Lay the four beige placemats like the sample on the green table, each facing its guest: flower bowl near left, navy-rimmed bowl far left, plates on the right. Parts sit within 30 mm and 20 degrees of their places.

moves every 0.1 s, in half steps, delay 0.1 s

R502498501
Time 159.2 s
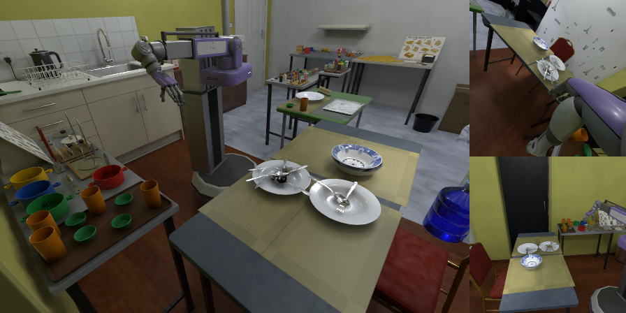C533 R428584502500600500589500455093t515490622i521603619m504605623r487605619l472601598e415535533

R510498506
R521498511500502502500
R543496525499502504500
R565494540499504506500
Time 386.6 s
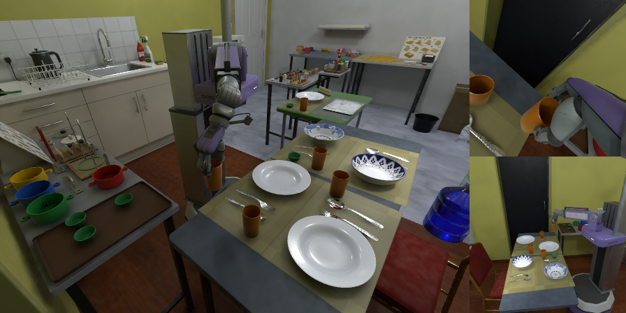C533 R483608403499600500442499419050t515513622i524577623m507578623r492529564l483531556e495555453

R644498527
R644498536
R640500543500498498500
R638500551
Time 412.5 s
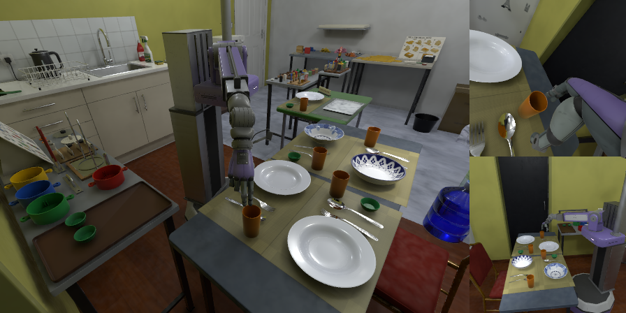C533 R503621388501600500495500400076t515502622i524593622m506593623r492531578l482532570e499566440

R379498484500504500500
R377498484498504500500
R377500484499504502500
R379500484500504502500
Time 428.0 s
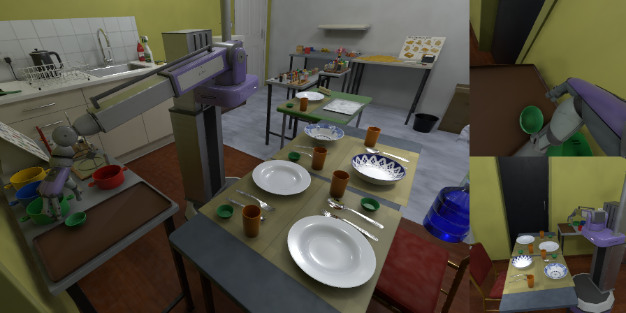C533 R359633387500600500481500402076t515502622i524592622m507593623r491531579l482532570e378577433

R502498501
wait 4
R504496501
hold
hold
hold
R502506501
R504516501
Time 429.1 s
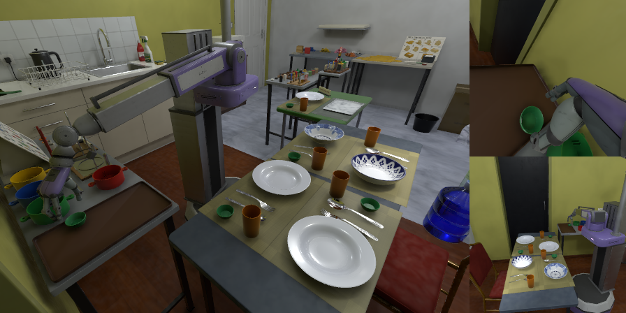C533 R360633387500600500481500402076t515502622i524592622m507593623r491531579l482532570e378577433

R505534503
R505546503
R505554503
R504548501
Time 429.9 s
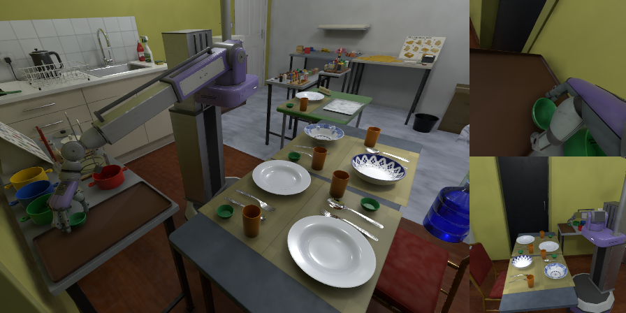C533 R360647387500600500481500402076t515502622i524592622m507593623r491531579l482532570e379590433

hold
Rt500503500i500496501m500497500
Rt500505500i500495501m500495500
Ri500495501
Rt500504500i500497500m500495500
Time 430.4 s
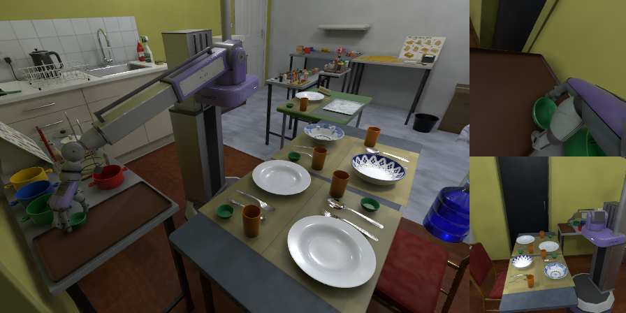C533 R360647387500600500481500402067t515506622i524588623m507589623r491531579l482532570e379590433

Ri500498500m500495500
Rt500502500i500497500m500495500
Rt500503500i500496500m500495500
Rt500503500i500496500m500495500
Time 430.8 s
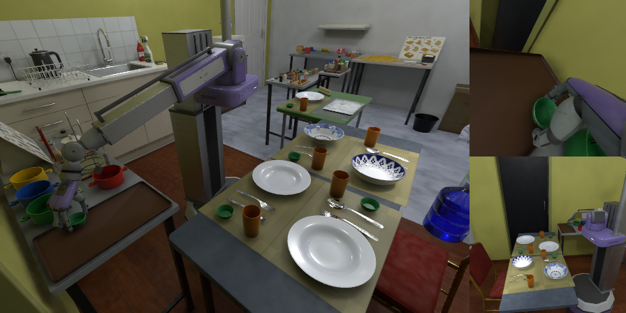C533 R360647387500600500481500402061t515509622i523585623m507584623r491531579l482532570e379590433

Rt500503500i500497500m500495500
Rt500503500i500496500m500494500
Rt500504500m500494500
Rt500499500i500496500m500499500
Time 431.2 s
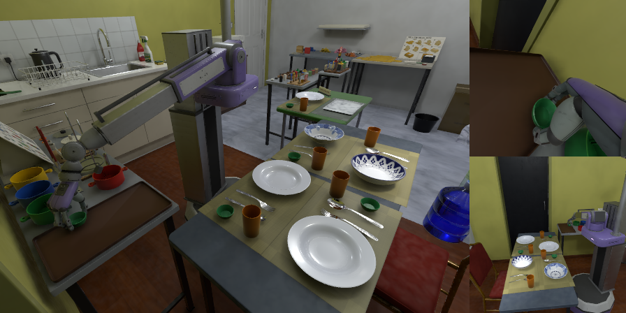C533 R360647387500600500481500402052t516511622i524580623m507578624r491531579l482532570e379590433

Rt500501500i500501500m500498500
Rt500508499i500499500m500496499r500500498l500500499
Rt500514498i500496500m499492498r500499496l501499496
Rt500517497i499493499m499491497l502499496
R502492501m500490497r500499496l502500496
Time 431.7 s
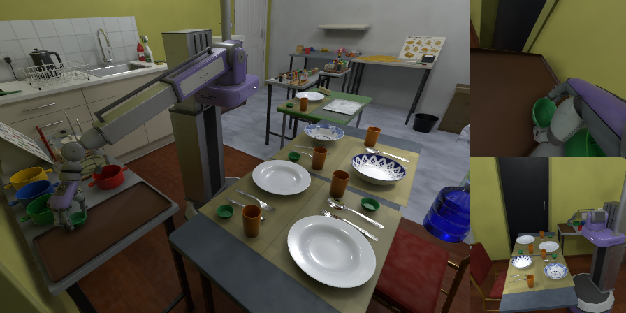C533 R360647387500600500481500402050t516514622i524580623m506577623r491531576l482532568e379590433

R502484501i499492499m500489497r500499496l502500496
R502468500i500493500m500489498r500499496l501499496
R502448500r500499496l501499496
R502440501r500499496l500499496
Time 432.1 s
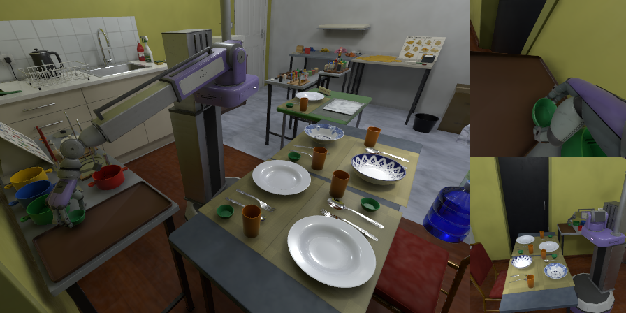C533 R360642387500600500481500402049t516514622i524579623m506577623r491530572l484531562e379585433

R502448501r500499496
R502464501r500499496l500500498
Rr500500496l500501498
Rr500500496
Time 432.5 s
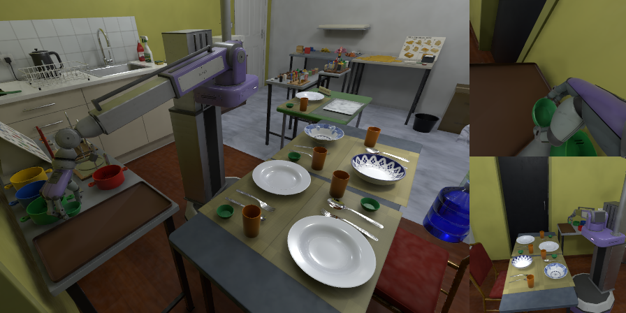C533 R360634387500600500481500402049t516514622i524579623m506577623r492528568l483531558e379579433

hold
Rr500500496
R504496501
R514488505500498500500
R529480510
R554466518500496500500
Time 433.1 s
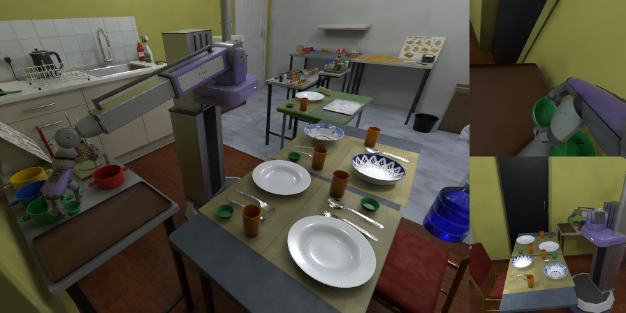C533 R362634388500600500482500402049t516514622i524579623m506577623r492529565l483531556e381578434

R578454527500494500500
R603450535500490500500
R621456541500488500500
R630468545500488500500
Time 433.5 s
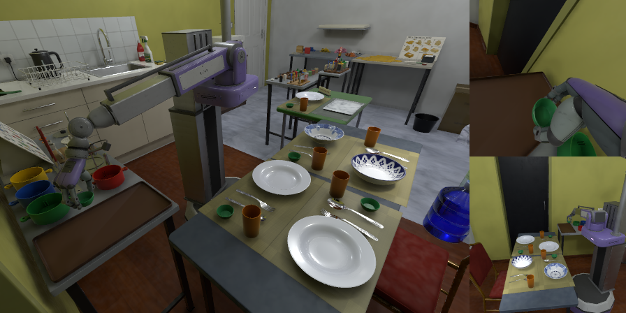C533 R378625393500600500486500401049t516514622i524579623m506577623r492529565l483531556e397570441

R636480546500488500500
R639490547500488500500
R639496547500488500500
R641500547501486498500
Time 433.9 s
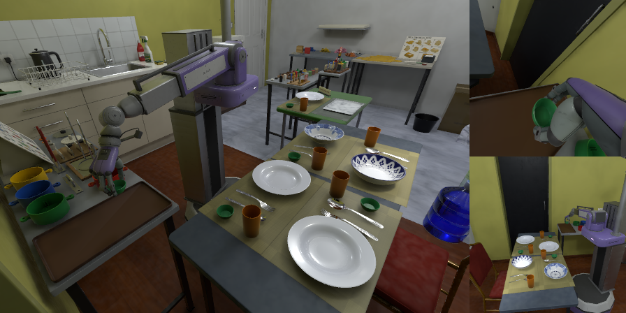C533 R404622402499600499494499400049t516514622i524579623m506577623r492529565l483531556e420567451

R641500547501486498500
R639500541501486498500
R641500532500486500500
R641500516500486500500
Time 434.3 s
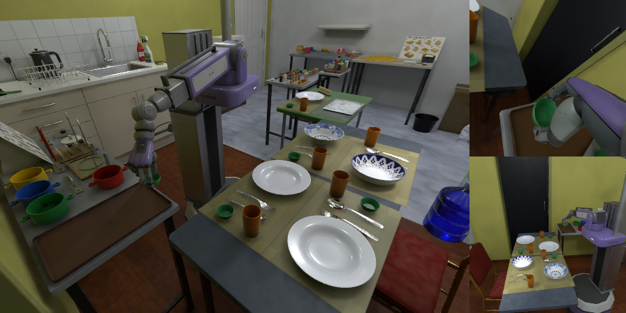C533 R431622410500600500503500400049t516514622i524579623m506577623r492529565l483531556e441567460

R642500499500486498500
R642500483501486498500
R641500472501486498500
R643500470500486498500
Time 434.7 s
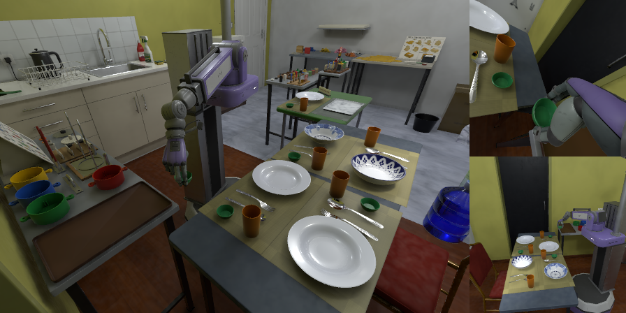C533 R459622409499600500512500401049t516514622i524579623m506577623r492529565l483531556e462566458

R644500476500488498500
R644500484500488498500
R648498489500488498500
R649500495500488498500
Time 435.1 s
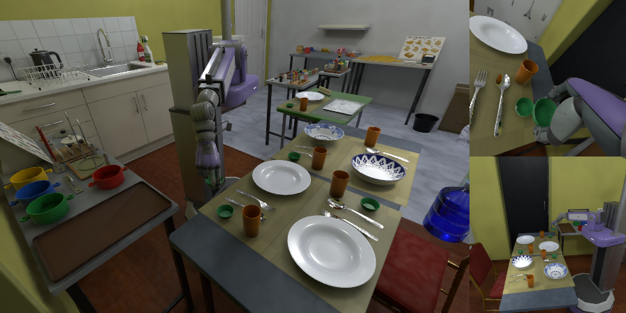C533 R486622404500600500521500402049t516514622i524579623m506577623r492529565l483531556e482566455

R649500504500490498500
R647500512500490498500
R647498521500490498500
R644500527500490498500
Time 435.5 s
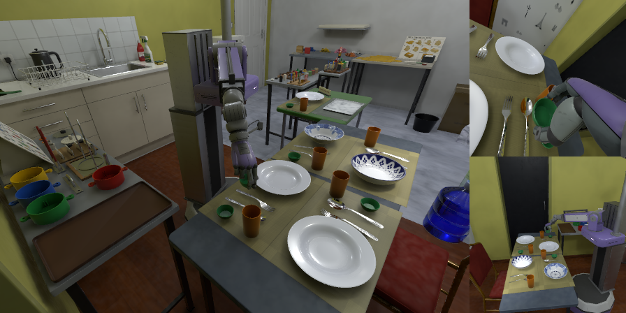C533 R515622405499600500527500404049t516514622i524579623m506577623r492529565l483531556e504566456

R644500534500490498500
R640500543500490498500
R635500550500490498500
R633500557500490498500
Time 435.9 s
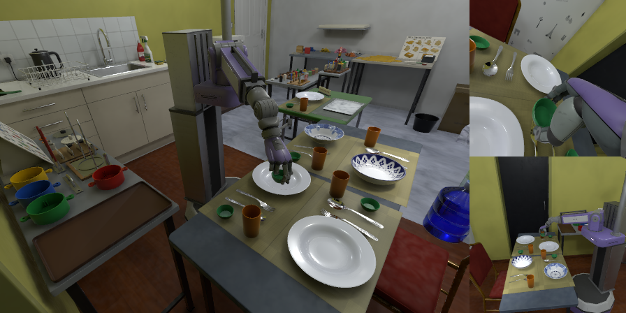C533 R540622411500600500533500406049t516514622i524579623m506577623r492529565l483531556e520567459

R623500557501490498500
R582500540
R535500518
R503500503500500500500
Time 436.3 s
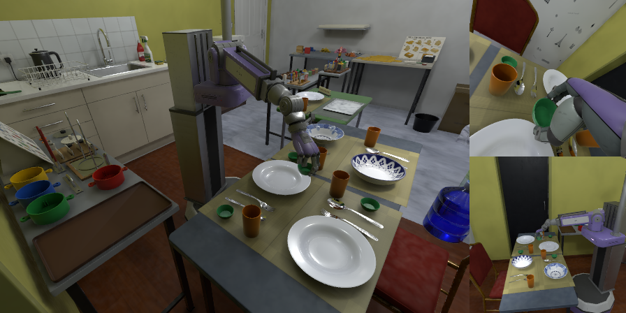C533 R563622421500600500538500408049t516514622i524579623m506577623r492529565l483531556e537567467

Rt499516497
hold
R500498500
hold
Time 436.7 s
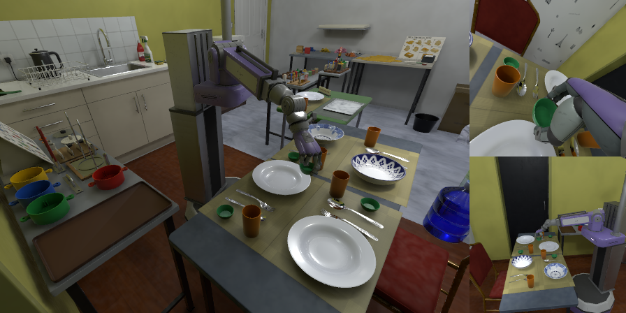C533 R563622421500600500538500408049t515514622i524579623m506577623r492529565l483531556e537567467

hold
R498500499
hold
hold
hold
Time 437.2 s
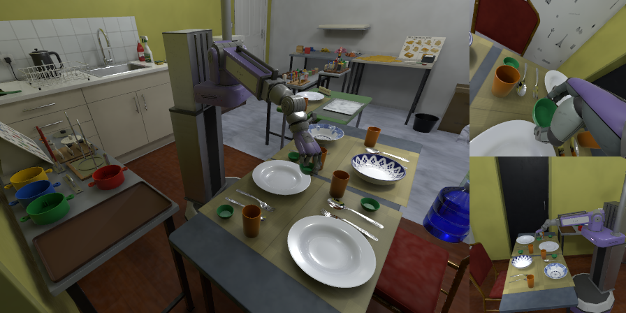C533 R563622421500600500538500408049t514514622i524579623m506577623r492529565l483531556e537567467

R544498531500496500500
R591498561500492500500
R619498585500490500500t502515497i498493499
R614500590500490500500
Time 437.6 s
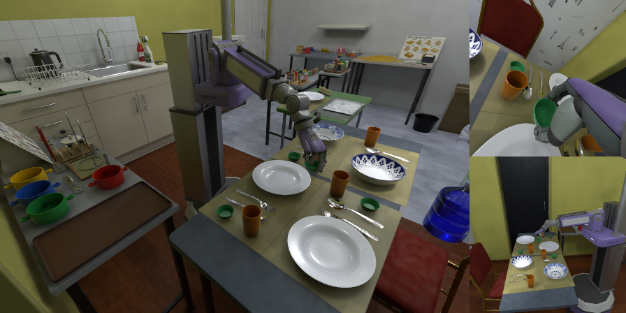C533 R571622426500600500541500409049t514514622i524579623m506577623r492529565l483531556e543567471

R610498597501488498500
R605498603501488498500
R597498606501488498500
R596500611500486500500
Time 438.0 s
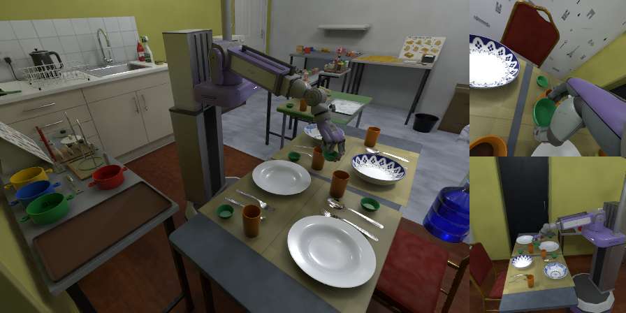C533 R596622447500600499548500412049t516514622i523578622m506577623r492529565l483531556e563567488

R596500609502486500500t499515497i500493500
R598498600502486500500
R607498588501486498500
R616498573501486498500
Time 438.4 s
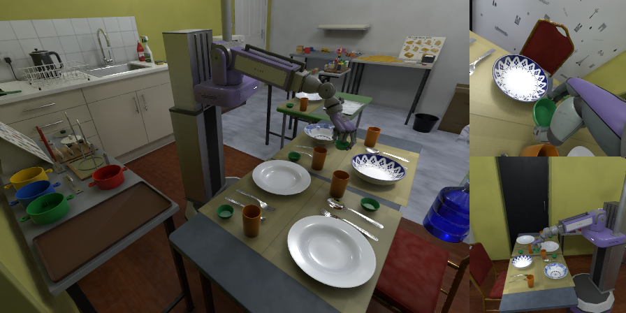C533 R613622465499600499555500416049t516514622i523579623m506577623r492529565l483531556e574567500

R628500562501486498500
R634498552502486500500
R639498547502486500500
R638500545501486498500
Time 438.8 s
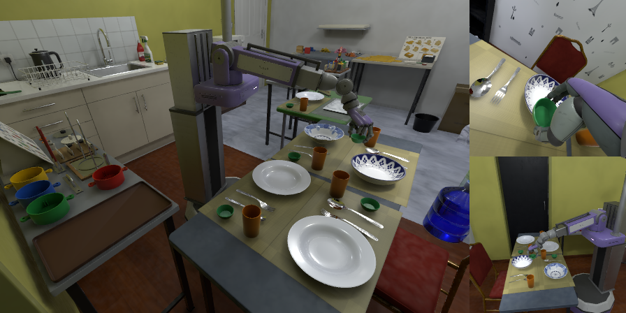C533 R640622479499600499563500422049t515514622i523579623m506577623r492529565l483531556e600567508

R636508546501488498500
R631518543500488498500
R627534542500488498500
R625548540501488498500
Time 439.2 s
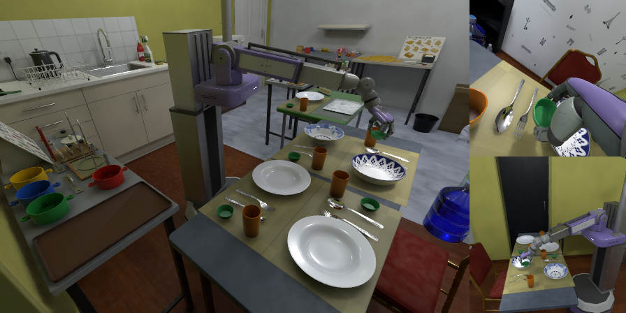C533 R667625488499600499569500428049t515514622i523579623m506577623r492529565l483531556e625571513

R616562538501490498500
R607570534501490498500
R587572527500492498500
R564568520500494498500
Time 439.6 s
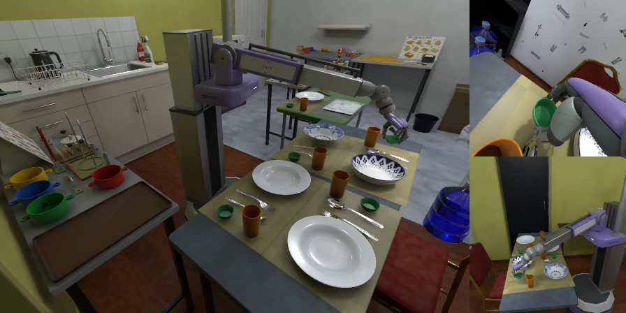C533 R687636495499600500573500432049t515514622i523579623m506577623r492529565l483531556e640580516

R535556510500496498500
R515544503
R502528500
R500514500t499512498i500495500m500492498
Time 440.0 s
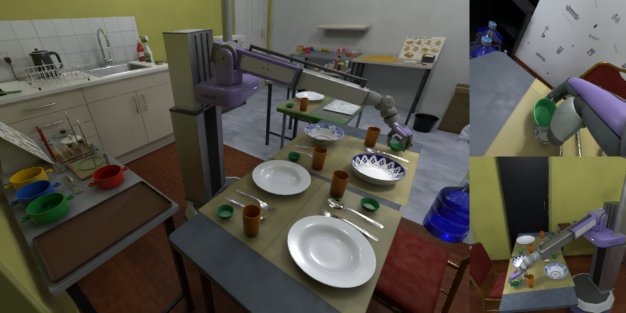C533 R697649497500600499576500435049t515514622i523579623m506577623r492529565l483531556e649592518

Rt500504500i500498500m500497500r500500499l500500501
Rt500499500i500501500m500501500r500500501l501500500
Rr499500500l501500500
Ri500501500m500501500r500500499l501500500
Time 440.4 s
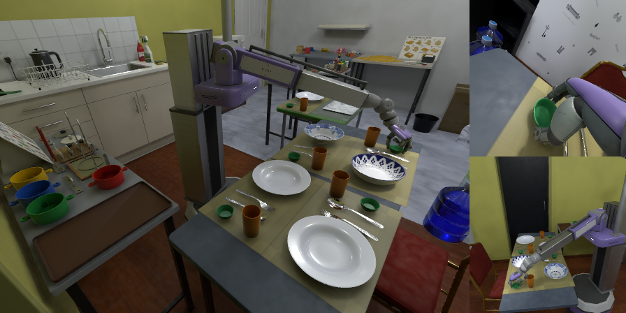C533 R697650498500600500576500435052t515512622i524580623m506578624r492528565l483531556e649593518

Rt500499500i500501500r500500499l499500500
Rt500497500i500503500m500503500
Rt500493499i500507500m500508499r500500503l500500502
Rt500491499i500509499m500511499r500501506l501499506
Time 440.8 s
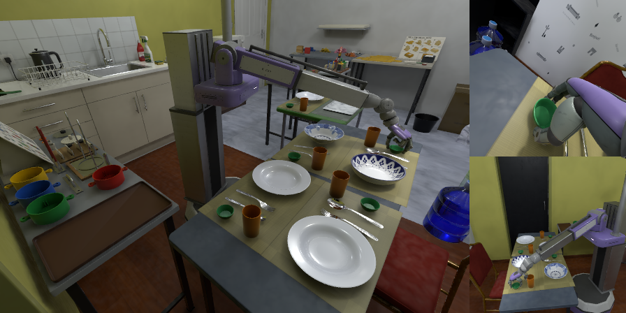C533 R697650498500600500576500435056t515510622i524582623m506581624r492528565l482531556e649593518

Rt500494500l500500510
Rt500498500i500504500m500505500l499501510
Rr500501503
Rr500501503l500501506
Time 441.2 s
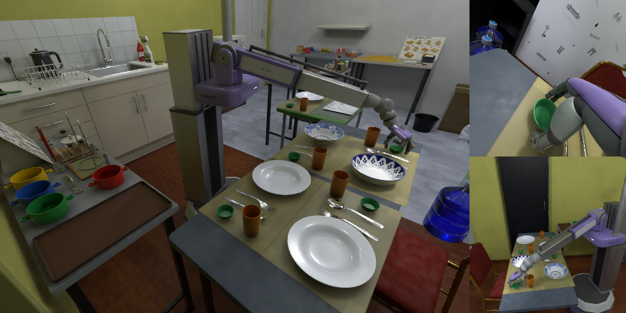C533 R697650498500600500576500435073t515504622i524591622m506591623r492530572l482531566e649593518

Rr500501503
Rr499501503
Rr499501503
hold
Rl501501501
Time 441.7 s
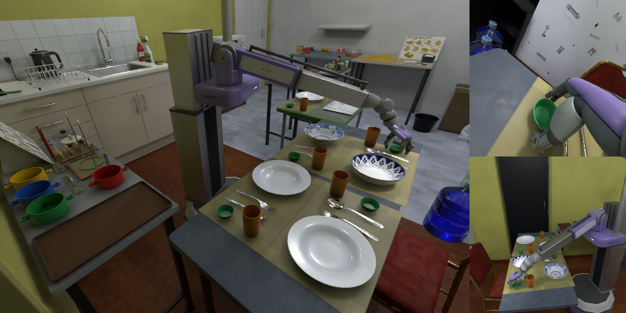C533 R697650498500600500576500435073t515504622i524591622m506591623r491532579l482532571e649593518

hold
hold
R495496497
hold
R496496499
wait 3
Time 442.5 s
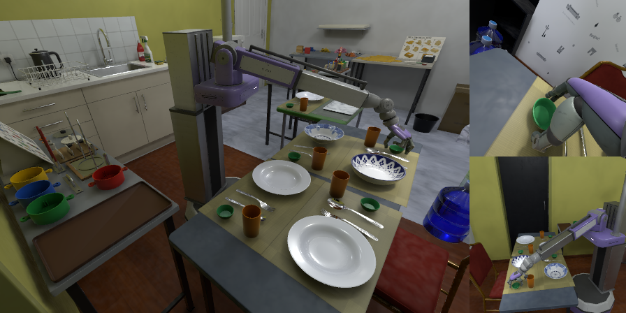C533 R696650497500600500576500435073t515504622i524591622m506591623r491532579l482532571e649593518

R498490499
R496478499
R494460499
R490442500t500498501i500502500m500502500
R481420505t500494500i500505499m500506500
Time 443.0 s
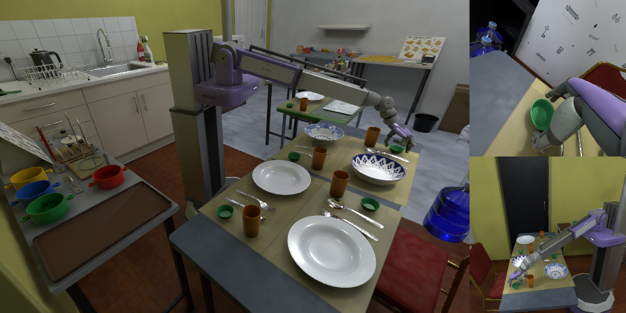C533 R696645497500600499576500435073t515504622i524591622m506591623r491532579l482532571e648587518

R471406507t500491500i500508498m500509500
R459396510t500489500i500510497m500511500
R451392510m500508500
R447392513t500495500
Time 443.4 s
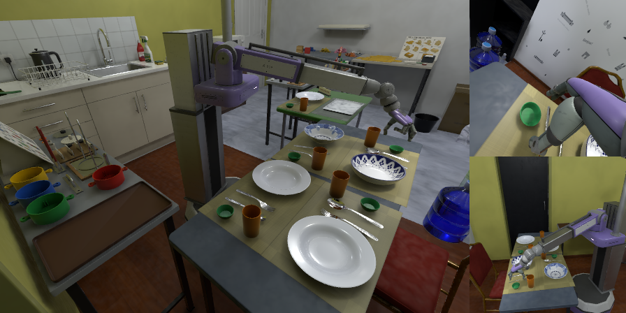C533 R690627499500600499576499434093t515493622i524601620m507602623r491532579l482532571e641570520

R446388513
R444392513
R439398512
R431416514
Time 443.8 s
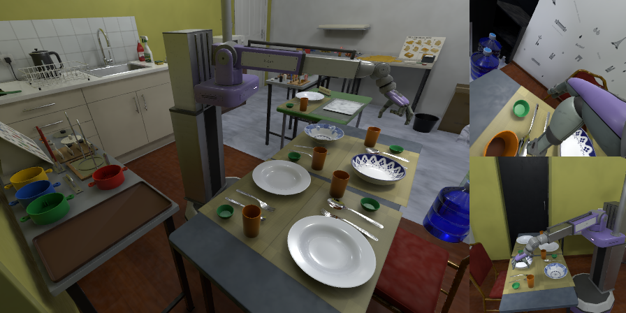C533 R681609501501600499576499435093t515490622i524603619m507605623r491532579l482532571e632556522

R422436519
R416462520
R420478519
R439492512
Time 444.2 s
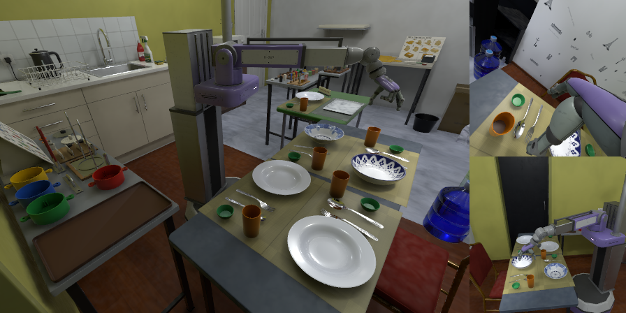C533 R667595505501600499576499435093t515490622i524603619m507605623r491532579l482532571e618545526

R459496508
R478500503
hold
hold
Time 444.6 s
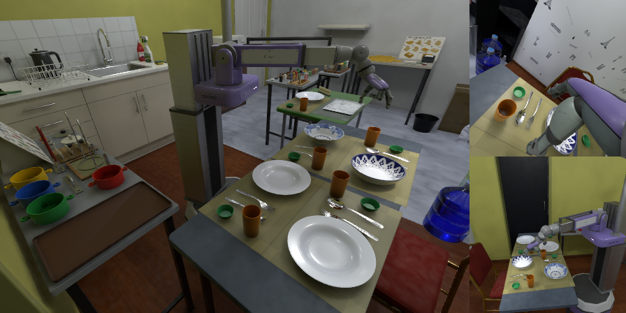C533 R658595508500600499576499435093t515490622i524603619m507605623r491532579l482532571e609545528

hold
hold
hold
hold
